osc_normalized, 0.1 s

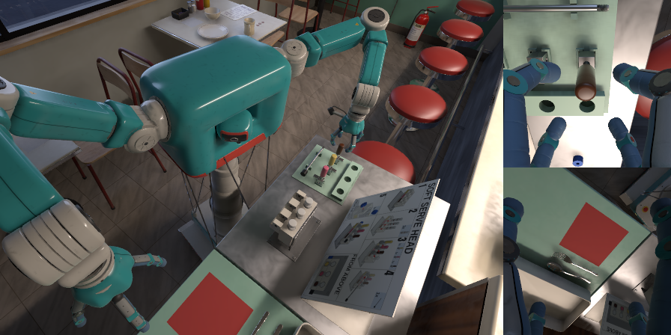R 359 -477 1199, 0 0 -100, 0 100 0, 126, tips 0 -73 123, 72 0 123, 0 72 123, -72 0 123. L 304 349 978, 1 -1 -100, -84 54 -1, 63, tips 0 38 123, 39 0 123, 0 -38 123, -39 0 123. Base. Camera 578 -403 1699, -44 43 -79, 66 75 4

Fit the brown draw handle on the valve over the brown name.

[0.000, 0.000, 0.000, 0.000, 0.000, 0.000, -1.00, 0.000, 0.000, 0.000, 0.000, 0.000, 0.000, 0.000, 0.000, 0.000, 0.000, 0.000, 0.000, -0.003, -0.005, -0.043, 0.000, 0.000, 0.000, 0.37, 0.000, -0.015, 0.000, -0.014, 0.000, 0.000, 0.000, 0.011, 0.000, 0.013, 0.000, 0.000, 0.000, 0.000, 0.000]
